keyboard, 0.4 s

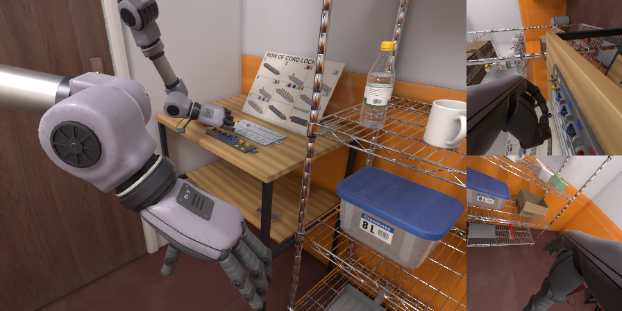R -29 303 274, 0 100 0, 100 0 -9, 96, tips 15 -12 123, 26 105 124, 5 106 125, -16 106 122, -40 102 103. L -11 420 1052, 66 51 55, -69 14 71, 0, tips 15 -37 109, 21 -53 110, 5 -43 68, -12 -41 60, -27 -38 54. Base. Camera 1273, 0 45 89, 100 1 0

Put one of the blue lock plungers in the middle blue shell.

L> f14
